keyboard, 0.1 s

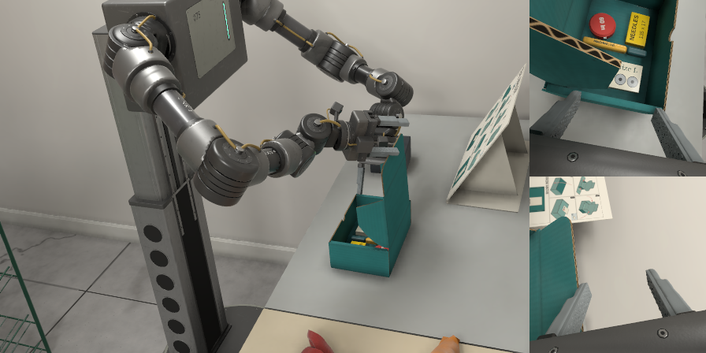R 225 697 1338, 95 25 21, 28 -95 -12, 70. L 195 943 1502, -21 86 -47, -91 0 41, 90. Base. Camera 1031, -6 49 87, 99 12 0

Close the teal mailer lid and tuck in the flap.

R> a1 f3 z2
